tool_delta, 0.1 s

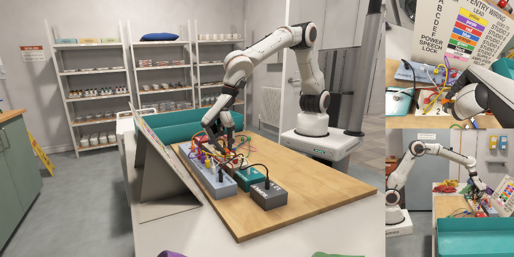R 103 293 712, 30 95 -9, -95 31 9, 0, tips 20 52 177, 23 82 179, 9 64 89, -15 61 79, -31 59 72. Base. Camera 388, -2 29 96, 100 6 0

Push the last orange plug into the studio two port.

R501499498495494497501t503522493i503479493m500500499r500501500l501500500 B500500500
